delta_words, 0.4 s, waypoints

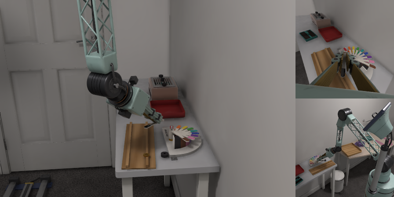R 21 543 1239, 48 63 61, 78 0 -62, 10. Base. Camera 649, -1 35 94, 100 2 0

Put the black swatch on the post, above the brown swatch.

R right 39 up 11 near 23 tipnear 2 ccw 27 tipleft 1 close 2 B500500500
